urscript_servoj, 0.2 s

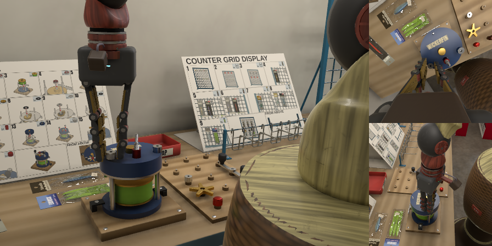R joints 9 -1 37 113 0 31 56, 441 -66 154, 0 0 -100, -91 -42 0, 22. Torso joints 271. Camera 84 472 385, 36 -89 -28, -93 -38 2
servoj([0.1626, -0.0211, 0.6451, 1.9649, 0.0016, 0.5462, 0.9695])
rq_move(213)
set_torso([0.271])

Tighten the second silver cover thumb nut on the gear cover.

servoj([0.1647, -0.0210, 0.6445, 1.9635, 0.0035, 0.5495, 0.4508])
